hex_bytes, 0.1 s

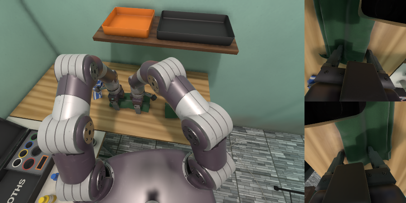R -74 686 425, -1 100 0, 17 0 99, 77. L -203 685 449, 0 100 -1, -17 -1 -99, 76. Base. Head -6 56. Camera 1460, 0 83 56, 100 0 0

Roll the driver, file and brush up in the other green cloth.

7FD80A7FF80080080036D7FB7FD80080080080036F800800800800800
